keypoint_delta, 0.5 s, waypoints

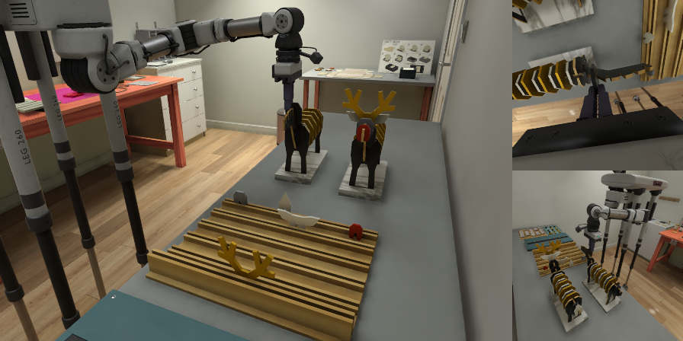R 90 240 988, 2 100 -1, -37 0 -93, 4. Base. Camera 493, -1 41 91, 100 2 0

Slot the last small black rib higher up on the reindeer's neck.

R503525503498499499501500507 B500500500
